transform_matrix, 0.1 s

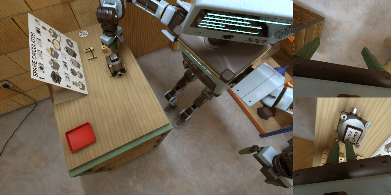R 422 -358 177, -1 0 -100, 94 34 -1, 17. L 307 463 232, 0 0 -100, 0 100 0, 110. Base. Camera 646 215 838, -26 -32 -91, -81 59 3
right matrix: -0.337 0.941 -0.006 0.422 0.942 0.337 -0.004 -0.358 -0.001 -0.007 -1.000 0.177; gripper: 0.017
left matrix: -1.000 0.000 0.002 0.307 0.000 1.000 0.001 0.463 -0.002 0.001 -1.000 0.232; gripper: 0.110
base: 0.000 0.000 0.000

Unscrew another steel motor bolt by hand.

right matrix: 0.170 0.985 -0.007 0.434 0.985 -0.170 0.000 -0.351 -0.001 -0.007 -1.000 0.179
left matrix: -1.000 0.000 0.002 0.307 0.000 1.000 0.000 0.463 -0.002 0.000 -1.000 0.231
